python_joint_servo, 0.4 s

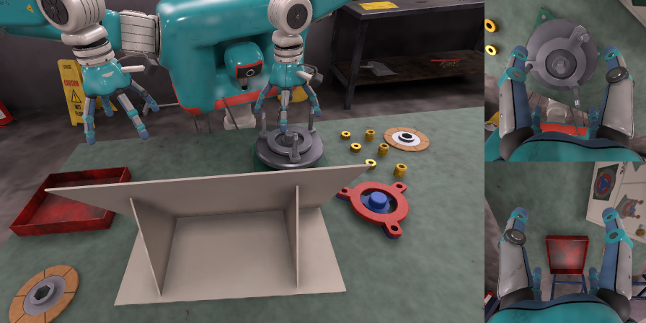R joints 106 97 -85 130 115 -89 116, 326 -339 224, -1 0 -100, 47 -88 -1, 126, tips 0 -73 123, 72 0 123, 0 72 123, -72 0 123. L joints 114 35 -90 110 -68 72 60, 346 23 162, 0 0 -100, 84 -54 0, 126, tips 0 73 123, 73 0 123, 0 -73 123, -73 0 123. Torso joints 402. Base. Camera 854 -246 490, -74 21 -64, 34 94 -9
right.servo_j([1.851, 1.686, -1.491, 2.261, 2.004, -1.552, 2.016])
right.gripper.move(0.126)
right.move_thumb(0.000, -0.073, 0.123)
right.move_index(0.072, 0.000, 0.123)
right.move_middle(0.000, 0.072, 0.123)
right.move_ring(-0.072, 0.000, 0.123)
left.servo_j([1.998, 0.605, -1.573, 1.915, -1.195, 1.260, 1.046])
left.gripper.move(0.126)
left.move_thumb(0.000, 0.073, 0.123)
left.move_index(0.073, 0.000, 0.123)
left.move_middle(0.000, -0.073, 0.123)
left.move_ring(-0.073, 0.000, 0.123)
torso.move(0.402)
base.move(0.000, 0.000, 0.000)

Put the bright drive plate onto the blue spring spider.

right.servo_j([1.851, 1.686, -1.491, 2.260, 2.004, -1.552, 2.015])
left.servo_j([1.975, 0.595, -1.592, 1.921, -1.225, 1.238, 1.054])
